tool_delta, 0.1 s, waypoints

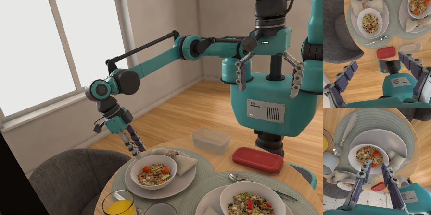R -143 455 668, 36 93 -4, 20 -4 98, 31. L 245 246 559, 0 100 0, -75 0 66, 116. Camera 1328, -6 41 91, 99 14 0

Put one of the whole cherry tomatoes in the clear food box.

R503494524501500500500 L499500500
